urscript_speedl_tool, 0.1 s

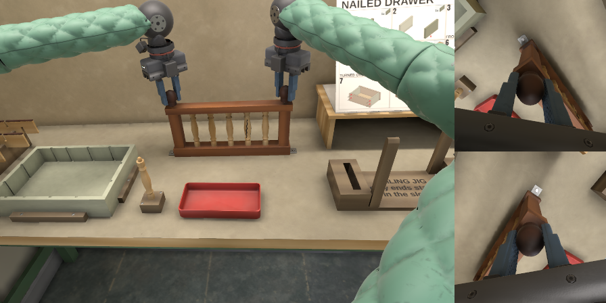R 132 365 750, 0 100 0, 67 0 -74, 31. L -187 365 772, 0 100 0, 80 0 60, 31. Camera 1360, -4 59 81, 100 7 0

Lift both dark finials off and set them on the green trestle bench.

speedl(in_tool([0.000, 0.001, 0.000, -0.02, 0.00, -2.12]), a=5) # right
rq_move(210) # right
speedl(in_tool([-0.001, 0.001, 0.000, 0.01, -0.01, -2.12]), a=5) # left
rq_move(209) # left
